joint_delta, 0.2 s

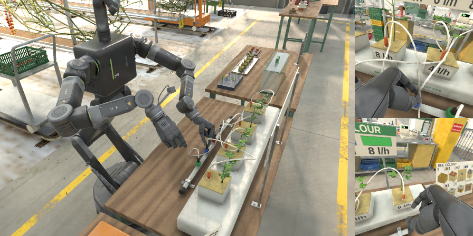R joints 73 57 -64 100 50 -70 89, 586 -297 264, 29 37 -88, 79 -61 0, 11, tips 15 29 124, 15 65 125, 6 44 74, -10 40 66, -21 39 59. L joints 66 16 -91 81 15 -56 136, 596 -45 85, 33 -60 -73, -86 -51 2, 0, tips 16 -36 125, 17 -53 126, 6 -44 69, -10 -41 61, -21 -40 55. Torso joints 336. Base. Camera 953 -1012 917, -40 73 -56, 88 47 -1

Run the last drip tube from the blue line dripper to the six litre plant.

R500499500497501501498501t501500500i500500500m500500500r500500500l500500499 L490496497486492509501500t500489497i500509497m500500500r500500500l501500501
